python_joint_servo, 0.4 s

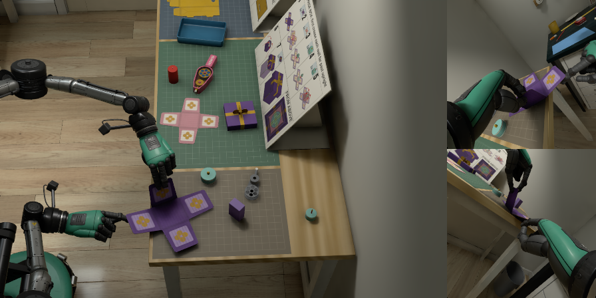R joints 78 11 -112 109 -7 -104 112, 463 55 770, 57 -4 -82, 82 -7 57, 0, tips 33 78 95, 29 110 121, 5 40 64, -10 38 59, -22 38 55. L joints 63 51 -52 87 114 -51 -56, 595 141 868, 17 -39 -91, -35 84 -42, 0, tips 15 -41 123, 23 -53 125, 7 -53 124, -10 -43 56, -22 -42 51. Torso joints 185. Base. Camera 705 -671 2154, 4 58 -81, 100 -6 1
right.servo_j([1.366, 0.198, -1.950, 1.908, -0.129, -1.823, 1.957])
right.gripper.move(0.000)
right.move_thumb(0.033, 0.078, 0.095)
right.move_index(0.029, 0.110, 0.121)
right.move_middle(0.005, 0.040, 0.064)
right.move_ring(-0.010, 0.038, 0.059)
right.move_little(-0.022, 0.038, 0.055)
left.servo_j([1.099, 0.891, -0.902, 1.518, 1.988, -0.889, -0.986])
left.gripper.move(0.000)
left.move_thumb(0.015, -0.041, 0.123)
left.move_index(0.023, -0.053, 0.125)
left.move_middle(0.007, -0.053, 0.124)
left.move_ring(-0.010, -0.043, 0.056)
left.move_little(-0.022, -0.042, 0.051)
torso.move(0.185)
base.move(0.000, 0.000, 0.000)

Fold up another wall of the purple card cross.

right.servo_j([1.505, 0.399, -1.803, 2.065, 0.085, -1.528, 1.744])
right.move_index(0.029, 0.109, 0.122)
right.move_middle(0.005, 0.040, 0.063)
left.move_thumb(0.016, -0.056, 0.118)
left.move_index(0.022, -0.045, 0.121)
left.move_middle(0.005, -0.045, 0.121)
left.move_little(-0.021, -0.042, 0.051)
